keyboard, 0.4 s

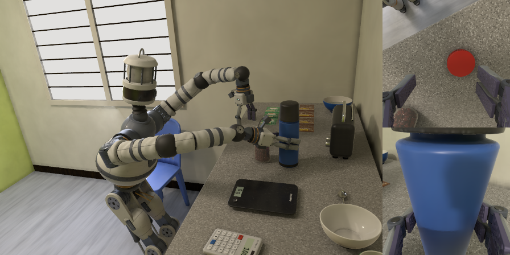R 340 547 1108, 94 31 17, 18 -1 -98, 72. L 205 553 1369, 3 100 -3, 71 0 70, 90. Camera 655, -4 38 93, 99 10 0

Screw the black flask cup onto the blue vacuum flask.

R> f1 x10 L> d1 q1
